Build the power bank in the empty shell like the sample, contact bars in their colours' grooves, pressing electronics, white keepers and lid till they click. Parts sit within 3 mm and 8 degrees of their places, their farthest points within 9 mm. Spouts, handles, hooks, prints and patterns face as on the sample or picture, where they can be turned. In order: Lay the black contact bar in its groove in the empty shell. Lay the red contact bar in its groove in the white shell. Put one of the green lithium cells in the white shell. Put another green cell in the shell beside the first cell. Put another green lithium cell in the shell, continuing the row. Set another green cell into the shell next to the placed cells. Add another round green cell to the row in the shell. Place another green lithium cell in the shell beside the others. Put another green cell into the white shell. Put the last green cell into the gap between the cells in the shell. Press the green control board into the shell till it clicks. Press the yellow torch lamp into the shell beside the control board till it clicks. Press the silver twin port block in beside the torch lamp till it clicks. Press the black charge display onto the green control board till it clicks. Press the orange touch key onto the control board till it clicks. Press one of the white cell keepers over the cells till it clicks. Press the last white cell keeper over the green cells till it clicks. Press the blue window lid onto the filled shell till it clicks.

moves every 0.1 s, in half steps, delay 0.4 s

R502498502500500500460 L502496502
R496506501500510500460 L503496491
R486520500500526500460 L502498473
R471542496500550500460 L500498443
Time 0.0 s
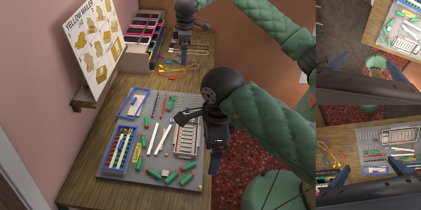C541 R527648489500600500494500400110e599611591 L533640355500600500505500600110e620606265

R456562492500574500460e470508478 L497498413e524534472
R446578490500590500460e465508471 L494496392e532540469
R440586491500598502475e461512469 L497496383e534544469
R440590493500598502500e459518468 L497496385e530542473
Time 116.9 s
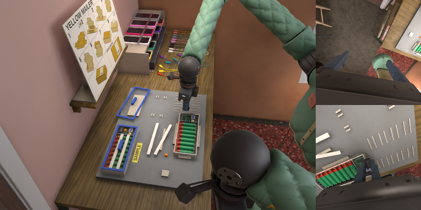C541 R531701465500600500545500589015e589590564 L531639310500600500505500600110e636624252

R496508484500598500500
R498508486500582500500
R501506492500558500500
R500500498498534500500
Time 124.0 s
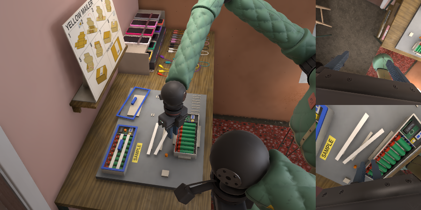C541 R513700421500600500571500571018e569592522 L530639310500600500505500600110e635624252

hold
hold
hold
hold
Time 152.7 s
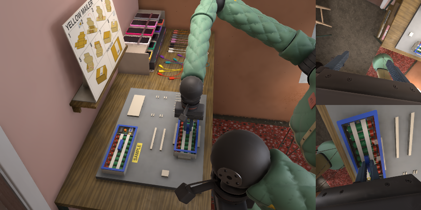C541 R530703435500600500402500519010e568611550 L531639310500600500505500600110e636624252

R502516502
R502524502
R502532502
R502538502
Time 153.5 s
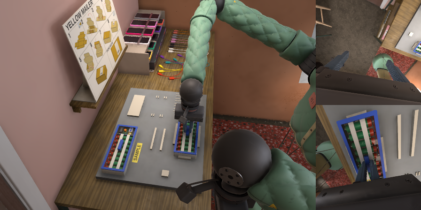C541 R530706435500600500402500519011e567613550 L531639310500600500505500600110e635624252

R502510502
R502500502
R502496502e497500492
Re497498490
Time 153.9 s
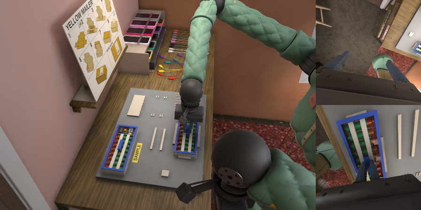C541 R530706435500600500402500519010e566614550 L531639310500600500506500600110e635624252

hold
hold
hold
R502496502500500500524
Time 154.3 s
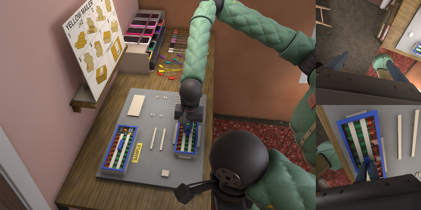C541 R530706435500600500402500519010e567613550 L530640310500600500505500600110e635624252

hold
hold
hold
hold
hold
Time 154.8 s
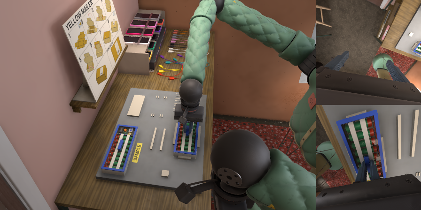C541 R530706435500600500402500519010e567613550 L531639310500600500505500600110e636624252

R502490502
R502474502
R502452502
R502432502
R502418502
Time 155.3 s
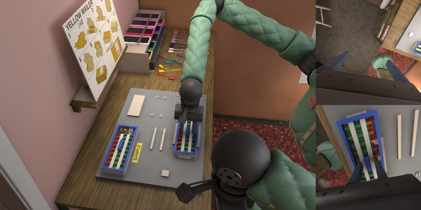C541 R530706435500600500402500519034e567613550 L531639310500600500505500600110e636624252

R502414502e514468496
R502428502e509474493
R502446502e505484493
R502470502e499496492
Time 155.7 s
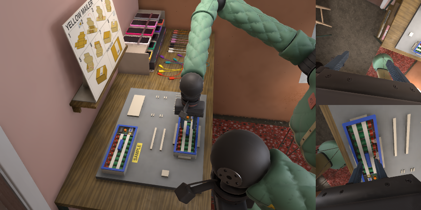C541 R530697435500600500402500519034e569609551 L531639310500600500505500600110e636624252

hold
hold
hold
hold
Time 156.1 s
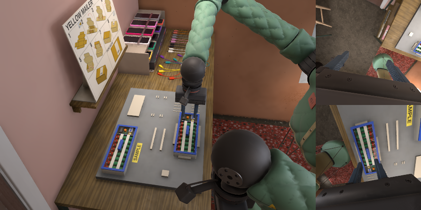C541 R530682435500600500402500519034e573602552 L531639310500600500505500600110e636624252

R502496502
hold
hold
hold
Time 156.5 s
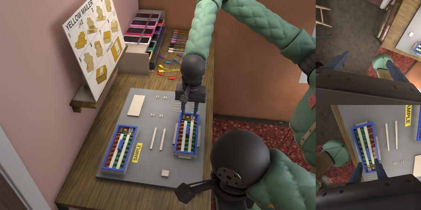C541 R530681435500600500402500519034e573602552 L531639310500600500505500600110e635624252

hold
hold
hold
hold
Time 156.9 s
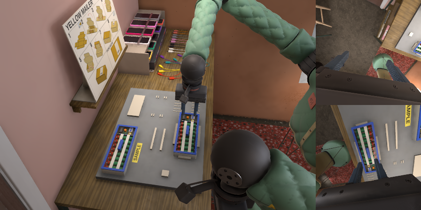C541 R530681435500600500402500519034e573602552 L531639310500600500505500600110e636624252

hold
hold
hold
hold
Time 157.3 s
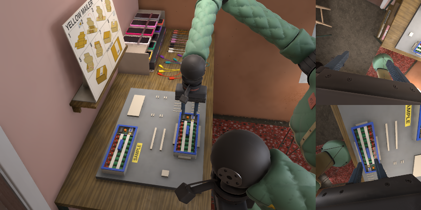C541 R530681435500600500402500519034e573602552 L531639310500600500505500600110e636624252

done
